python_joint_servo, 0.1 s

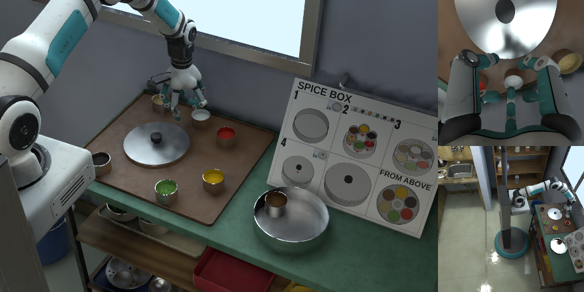R joints 2 61 76 0 42 -6, 693 -26 103, 0 0 -100, 100 7 0, 56, tips 0 -47 147, 32 -11 147, 16 22 108, -20 28 147, -26 -8 108. Torso joints 861. Base. Camera -487 -674 1101, 69 31 -65, 41 -91 0
arm.servo_j([0.041, 1.061, 1.335, -0.004, 0.741, -0.106])
arm.gripper.move(0.056)
arm.move_thumb(0.000, -0.047, 0.147)
arm.move_index(0.032, -0.011, 0.147)
arm.move_middle(0.016, 0.022, 0.108)
arm.move_ring(-0.020, 0.028, 0.147)
arm.move_little(-0.026, -0.008, 0.108)
torso.move(0.861)
base.move(0.000, 0.000, 0.000)

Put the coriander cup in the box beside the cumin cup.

arm.servo_j([-0.024, 1.120, 1.217, -0.004, 0.800, -0.424])
arm.gripper.move(0.057)
arm.move_index(0.032, -0.010, 0.147)
